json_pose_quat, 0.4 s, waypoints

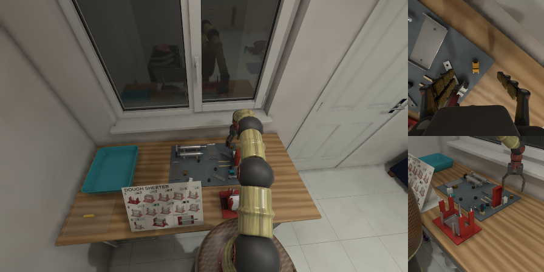R 691 -440 83, 1 0 -100, 27 -96 0, 108. Base. Camera 52 148 1089, 60 -31 -74, -46 -89 0
{"arm": {"position": [0.691, -0.440, 0.083], "rotation": [0.001, -0.991, -0.136, -0.006], "gripper": 0.108}, "base": [0.000, 0.000, 0.000]}

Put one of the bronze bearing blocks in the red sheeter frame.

{"arm": {"position": [0.691, -0.441, 0.044], "rotation": [-0.003, -0.991, -0.136, -0.005], "gripper": 0.057}}
